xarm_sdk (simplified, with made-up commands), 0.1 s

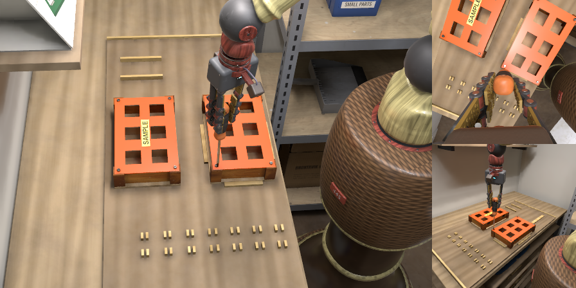R 477 -142 246, 2 -7 -100, -100 -10 -2, 31. Base. Camera 979 623 1208, -35 -55 -75, -87 48 5
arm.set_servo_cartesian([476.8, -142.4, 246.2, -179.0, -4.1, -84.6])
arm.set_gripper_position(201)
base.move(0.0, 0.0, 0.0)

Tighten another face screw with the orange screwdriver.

arm.set_servo_cartesian([475.9, -143.0, 249.7, -179.0, -3.6, -84.2])
arm.set_gripper_position(97)
base.move(0.2, 0.0, 0.0)
